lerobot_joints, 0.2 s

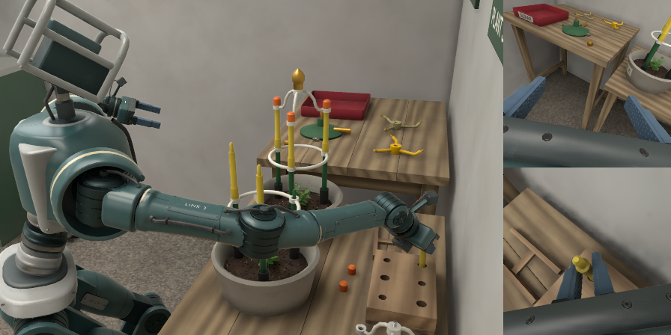R joints 77 37 -79 40 -92 41 -10, 743 -388 97, 68 10 -72, 15 -99 0, 15. L joints -18 30 70 142 -93 83 -18, 320 401 265, 91 -23 -35, -28 -96 -9, 110. Torso joints 260. Base. Camera -28 -1110 776, 37 83 -42, 90 -43 -4
{"right_j1.pos": 77.1, "right_j2.pos": 37.4, "right_j3.pos": -79.1, "right_j4.pos": 40.2, "right_j5.pos": -92.1, "right_j6.pos": 40.8, "right_j7.pos": -10.0, "right_grip.pos": 13, "left_j1.pos": -18.1, "left_j2.pos": 29.6, "left_j3.pos": 69.7, "left_j4.pos": 142.5, "left_j5.pos": -93.4, "left_j6.pos": 82.5, "left_j7.pos": -18.4, "left_grip.pos": 100, "t1.pos": 260.2, "forward.pos": 0.0, "left.pos": 0.0, "turn_left.pos": 0.0}

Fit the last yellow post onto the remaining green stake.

{"right_j1.pos": 77.1, "right_j2.pos": 37.4, "right_j3.pos": -79.1, "right_j4.pos": 40.3, "right_j5.pos": -92.1, "right_j6.pos": 40.8, "right_j7.pos": -9.9, "right_grip.pos": 0, "left_j1.pos": -18.1, "left_j2.pos": 29.6, "left_j3.pos": 69.7, "left_j4.pos": 142.5, "left_j5.pos": -93.4, "left_j6.pos": 82.5, "left_j7.pos": -18.4, "left_grip.pos": 100, "t1.pos": 260.2, "forward.pos": 0.0, "left.pos": 0.0, "turn_left.pos": 0.0}
